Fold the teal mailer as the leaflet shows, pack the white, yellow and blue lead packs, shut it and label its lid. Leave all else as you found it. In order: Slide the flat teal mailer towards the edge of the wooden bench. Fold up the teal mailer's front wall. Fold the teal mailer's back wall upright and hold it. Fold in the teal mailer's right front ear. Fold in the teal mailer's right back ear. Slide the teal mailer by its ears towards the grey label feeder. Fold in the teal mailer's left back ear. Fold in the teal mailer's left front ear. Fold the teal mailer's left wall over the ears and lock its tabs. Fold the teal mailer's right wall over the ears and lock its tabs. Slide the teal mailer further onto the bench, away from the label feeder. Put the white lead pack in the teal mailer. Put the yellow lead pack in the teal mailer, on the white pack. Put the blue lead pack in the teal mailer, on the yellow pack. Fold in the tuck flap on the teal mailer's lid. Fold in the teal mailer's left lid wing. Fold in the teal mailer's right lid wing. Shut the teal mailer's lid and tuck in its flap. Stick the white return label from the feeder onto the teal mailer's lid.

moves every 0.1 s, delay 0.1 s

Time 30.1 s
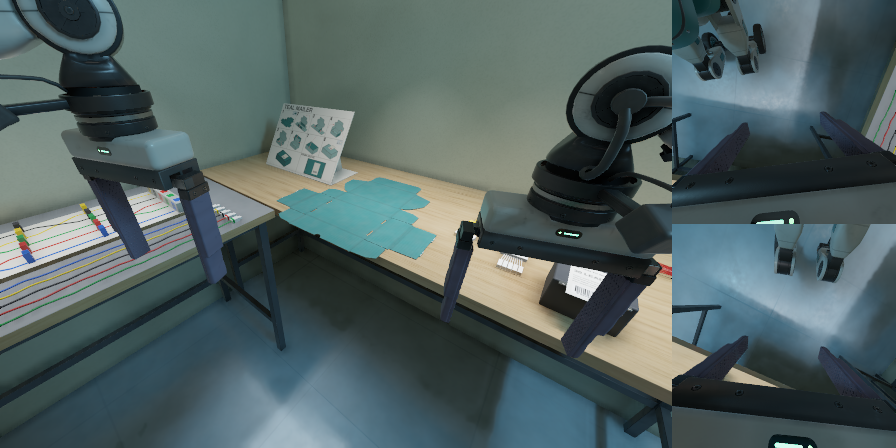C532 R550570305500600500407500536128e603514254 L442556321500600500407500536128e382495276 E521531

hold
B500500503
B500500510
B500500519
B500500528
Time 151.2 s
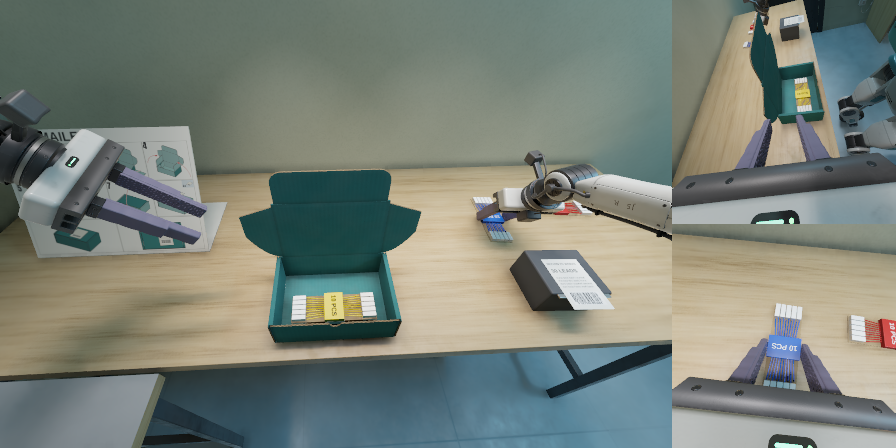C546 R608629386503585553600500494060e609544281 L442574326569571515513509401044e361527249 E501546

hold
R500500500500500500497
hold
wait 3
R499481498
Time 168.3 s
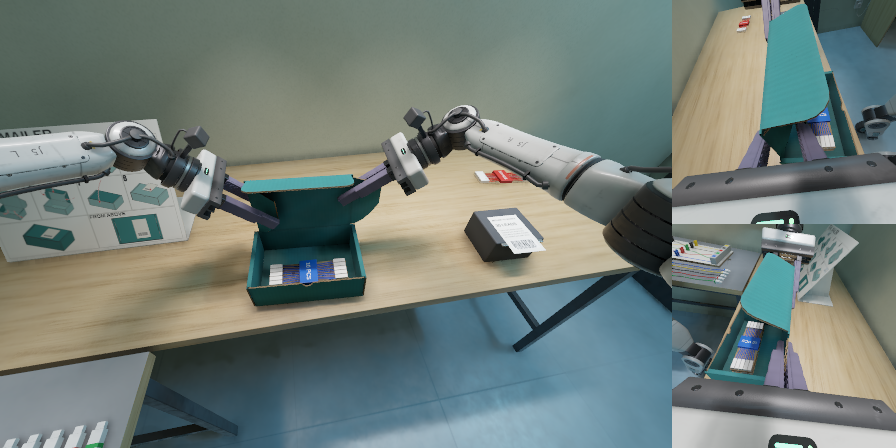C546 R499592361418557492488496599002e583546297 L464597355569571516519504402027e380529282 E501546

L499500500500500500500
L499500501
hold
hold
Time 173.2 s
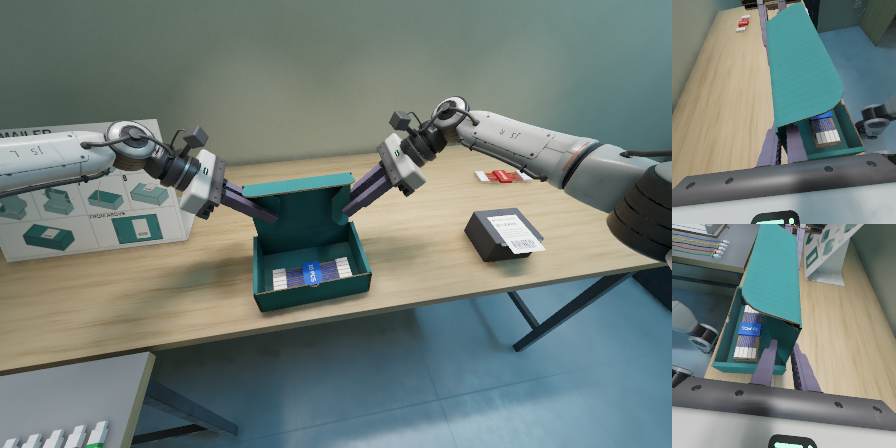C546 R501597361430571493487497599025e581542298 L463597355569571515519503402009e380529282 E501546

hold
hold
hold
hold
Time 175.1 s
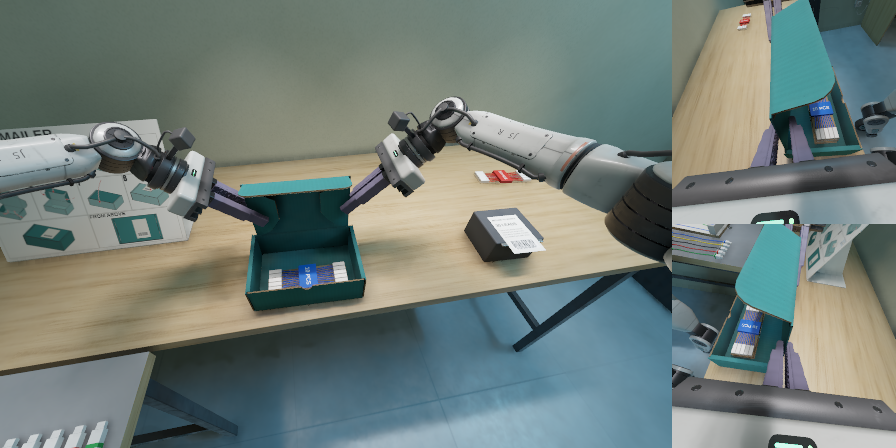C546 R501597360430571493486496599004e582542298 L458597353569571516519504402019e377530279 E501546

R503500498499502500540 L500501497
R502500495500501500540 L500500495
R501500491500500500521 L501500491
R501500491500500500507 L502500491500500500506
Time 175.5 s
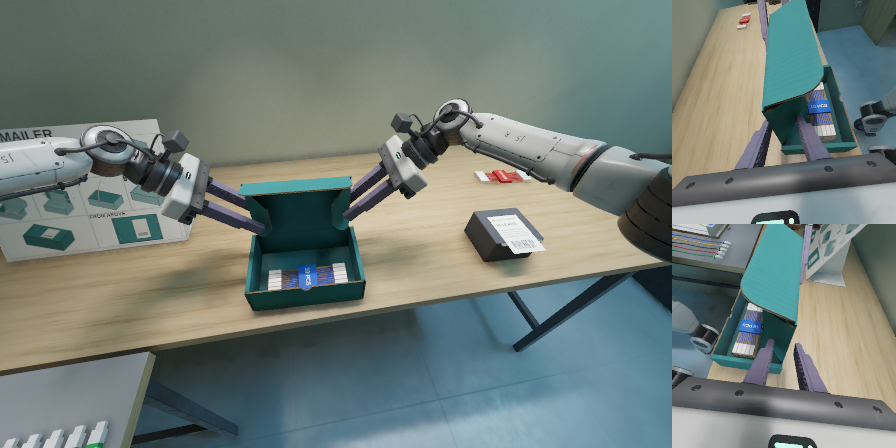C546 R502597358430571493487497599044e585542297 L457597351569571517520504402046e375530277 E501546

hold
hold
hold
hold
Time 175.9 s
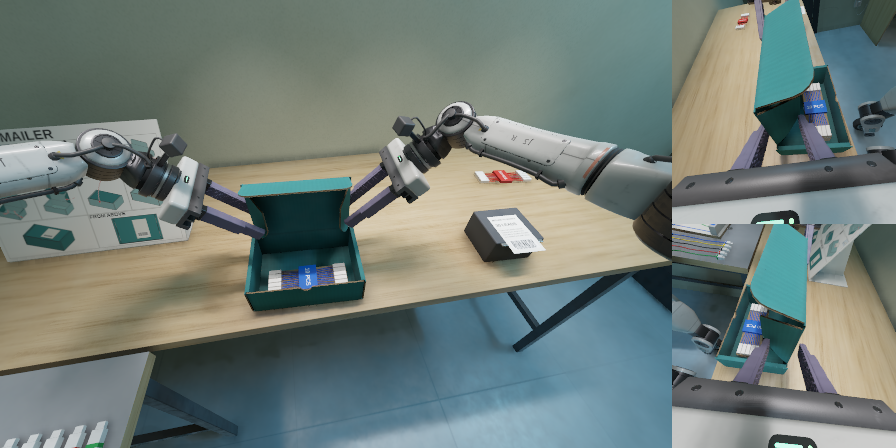C546 R502597356430571494488497599051e587542296 L457597349569571517520504402052e374529276 E501546

hold
R507500501 L493500499
R520501503 L480500496
R528493505500500500519 L469498498500500500460
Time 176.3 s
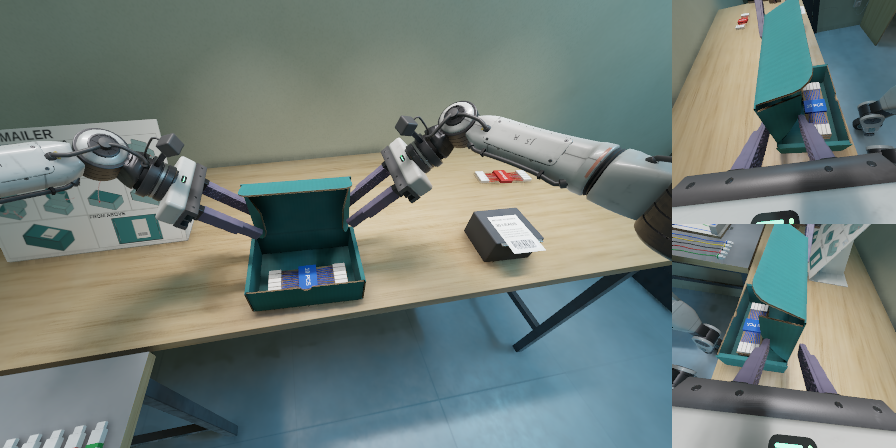C546 R504597356430571493487497599051e587542296 L455597349569571517520504402052e374530275 E501546

R527480507501500499500e510485496 L465496503500501499460
R517467511504500497500 L470498515499502497460
R504458516507499494500 L481503532498503494461
R493454519508499492500 L501512539498503492500
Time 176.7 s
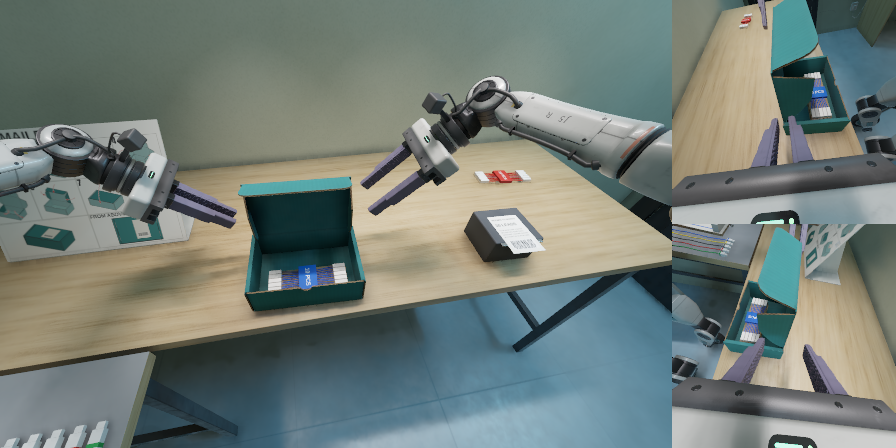C546 R514587361432573497487493599070e591536295 L441596353571568515518502402007e371532272 E501546

R488454519509499491500 L522521534500501490500e532523535
R480458516509499493500 L535527524502500491500
R467467511509500497500 L539530514502499495500
R456478507508500500500 L540533506501499498500
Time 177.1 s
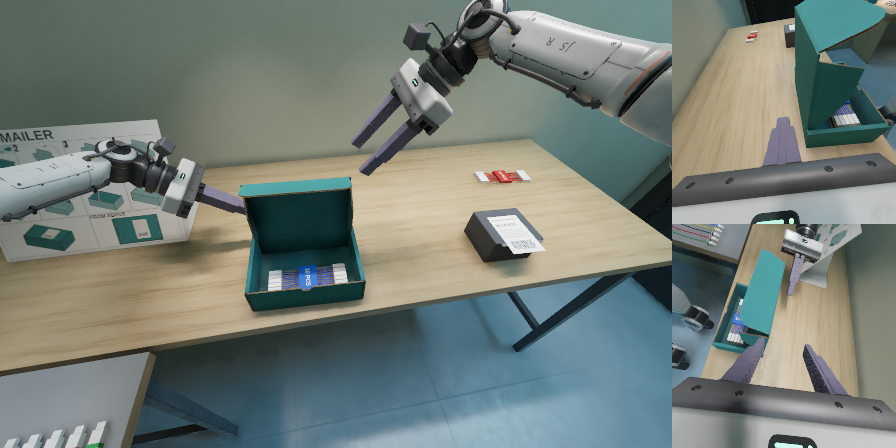C546 R506568368440580506484481597070e582523298 L451606366580558512516500401000e385542286 E501546

R453484504507500501500 L541534501
R454489501505500501500 L531527498
R456496497 L514513498
R458501494 L502502500
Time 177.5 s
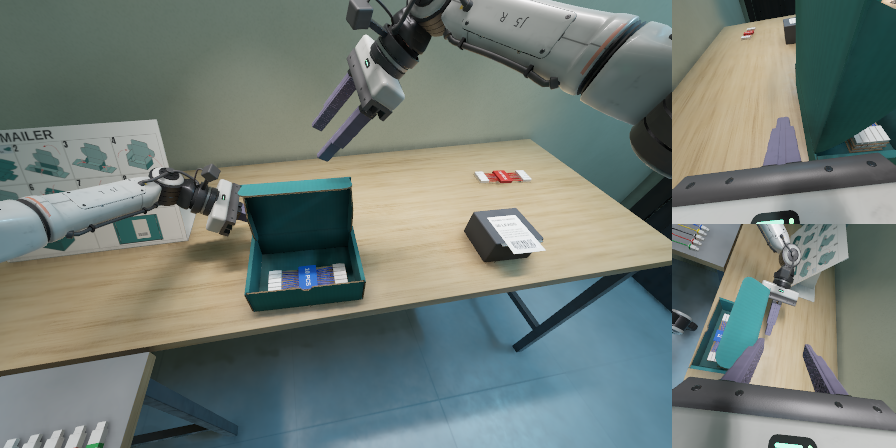C546 R486562369440579512484473595070e571519300 L466618366581557513516500401000e393550291 E501546

R459503493
R460503493 L500500500
R459503493
R468503495
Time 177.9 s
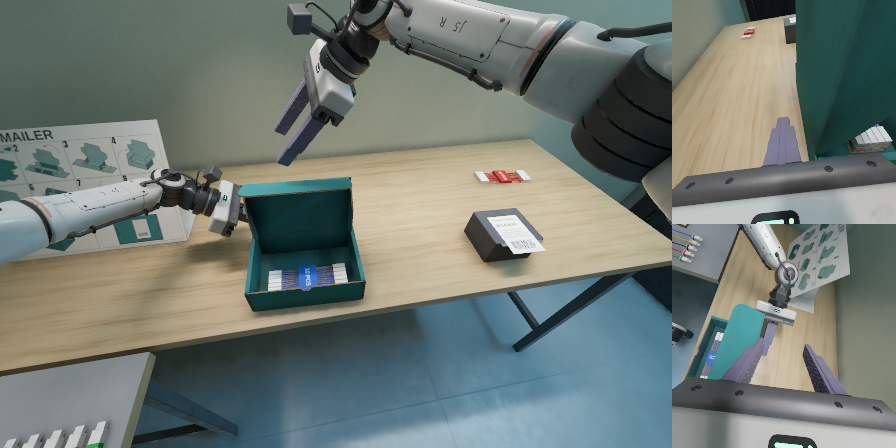C546 R468563366440579512484473595070e559519301 L466618366581558513516500401000e393551291 E501546

R485501498
R498500500
hold
hold
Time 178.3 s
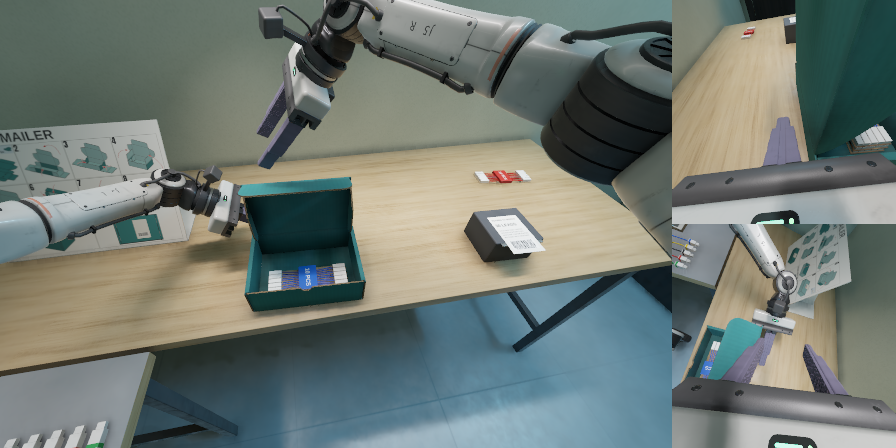C546 R462563365440579513484473595070e552519301 L466618366581558513516500401000e393551291 E501546

R498511503500503500500 L502503495500502500500
R496520503500506500500 L504506491500503500500
R498517492499504500500e511499500 L505507489500503500500
R501509480498501500500 L504506490500503500500
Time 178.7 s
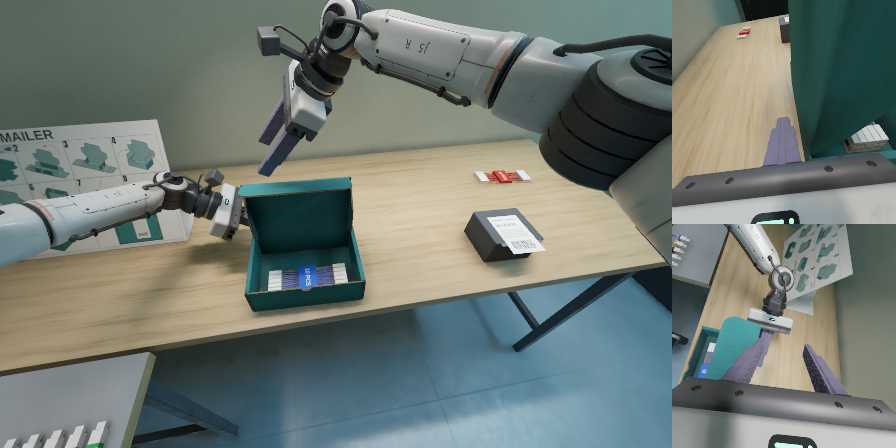C546 R461569366441579516489473596070e553521301 L467620364581558511513500401000e393551290 E501546

R504506472496500500500
R504508468494500499500 L501501498
R504511468494500499500
R503514469494499499500
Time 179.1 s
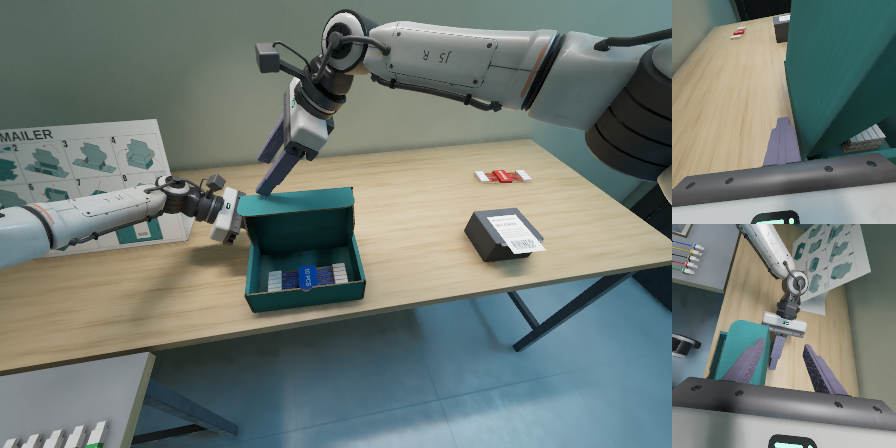C546 R462571353441580511490479597070e561518301 L468621362581558509511500401000e392552290 E501546

R504518470494499499500
R504521471493500499500
R503524472493500499500
R502525472494499499500
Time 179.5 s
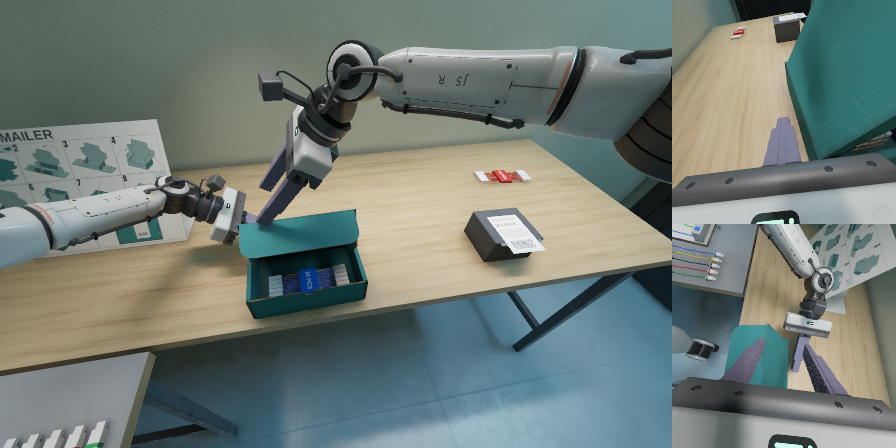C546 R464578340441581503490489599070e568519301 L468621362581558509511500401000e392552290 E501546

R502526473
R501526475499500499500
R501527486
R500527499500500500500
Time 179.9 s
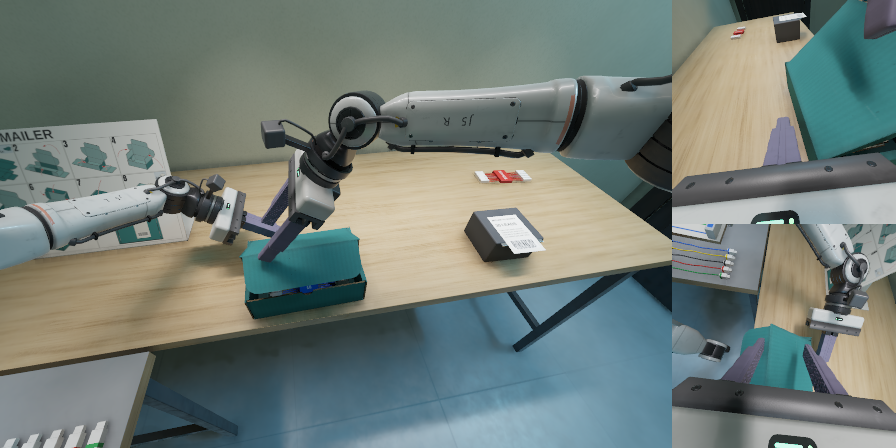C546 R465589329442582499489493599070e571521300 L468621362581558509511500401000e392552290 E501546

R500526508
R499523510
R499520508 L500500500
R500517505
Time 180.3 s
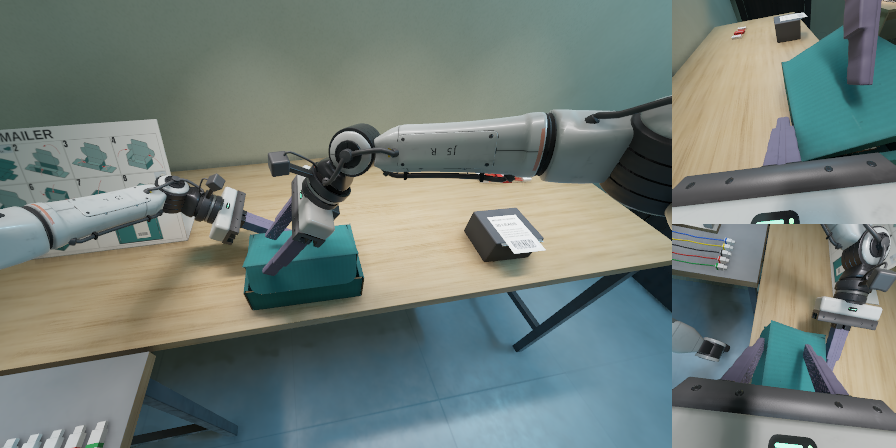C546 R464600330442582498489494599071e570528301 L468621362581558510512500401000e392552290 E501546

R501514504e499501500
R501512503e499499500
R500509502e500501500
R500507502502501500532
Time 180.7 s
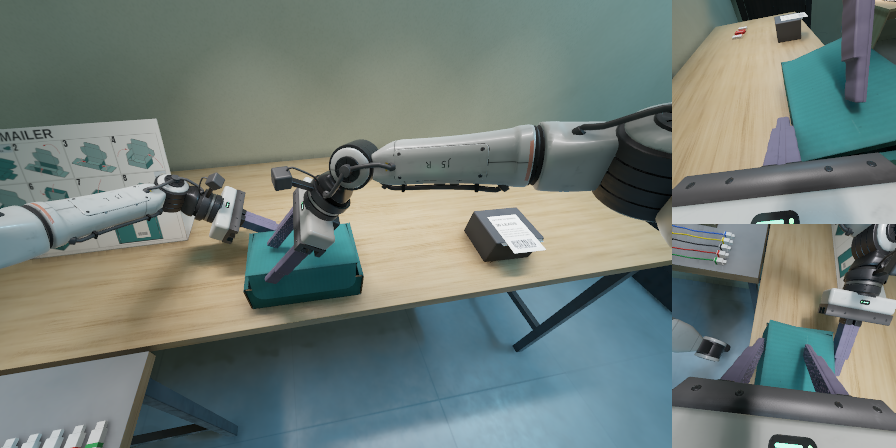C546 R465605329442582497489495599071e570530302 L468621362581558510512501401000e392552290 E501546

hold
R500501504
R500500503
hold
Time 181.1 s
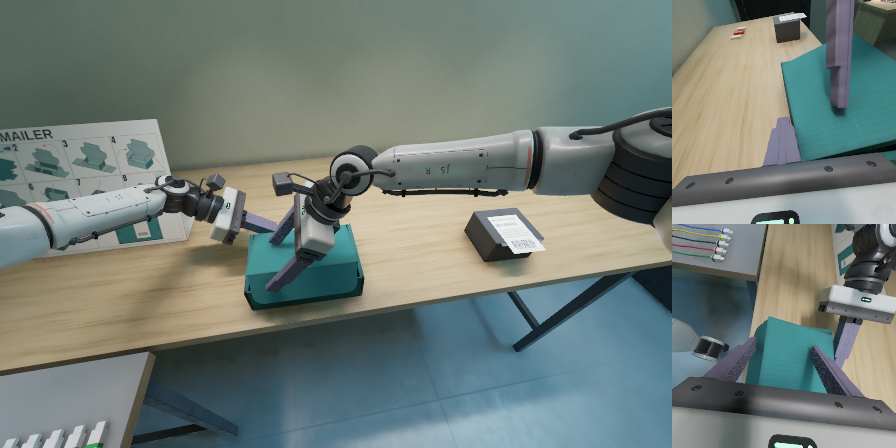C546 R465606330442582499489494599104e570531301 L468621362581558509511500401000e392552290 E501546

hold
R500501500
R500505499499500500500
R500510497496500500500
R500515496495500499500
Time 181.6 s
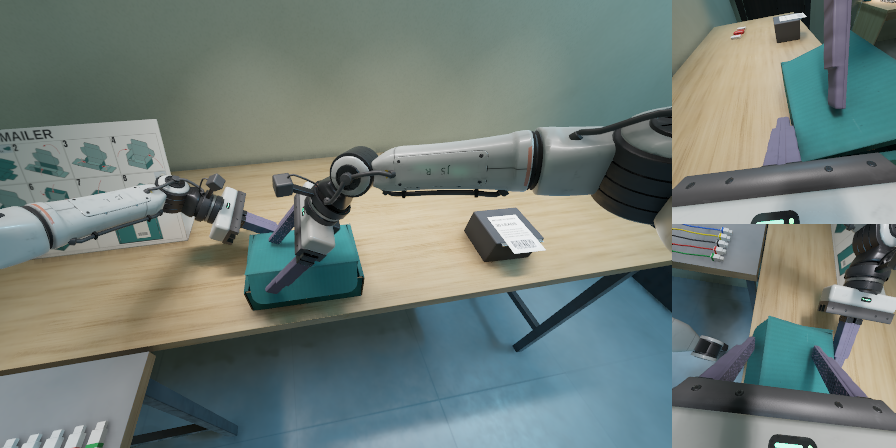C546 R465607329442582499489494599103e570531302 L468621362581558509511500401000e392552290 E501546

R500516496495500499500
R500511496
hold
hold
